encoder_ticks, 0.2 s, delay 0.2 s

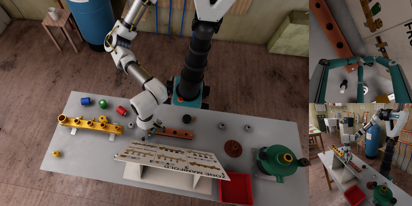R joints 34 33 -45 103 47 -100 101, 550 -196 44, 4 5 -100, 57 -82 -1, 19, tips 0 -16 200, 14 8 200, -14 8 199. Torso joints 471. Base. Camera 825 -108 947, -44 -9 -89, -18 98 -2
2435,2427,1538,3221,2586,913,3196,19,0,-16,200,14,8,200,-14,8,199,471,0,0,2048

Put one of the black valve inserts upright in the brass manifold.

2431,2418,1531,3189,2574,938,3186,19,0,-16,200,14,8,200,-14,8,200,471,0,0,2048
